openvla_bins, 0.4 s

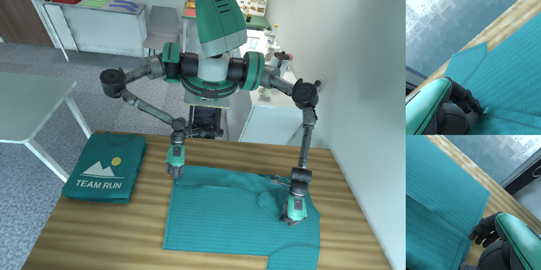R -108 157 850, -11 63 77, -2 77 -63, 39, tips 15 20 124, 21 74 125, 4 74 125, -12 75 122, -27 77 109. L 351 360 800, -9 64 76, 2 -76 65, 0, tips 15 -50 121, 24 -53 125, 4 -51 124, -13 -49 122, -28 -51 110. Base. Camera 829, 10 -64 -76

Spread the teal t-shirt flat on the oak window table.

128 128 128 128 128 128 105 128 128 128 128 128 128 128 128 128 128 128 128 128 128 128 130 112 118 128 128 128 0 128 128 128 128 128 128 128 128 128 128 128 128 128 128 128 128 128 128
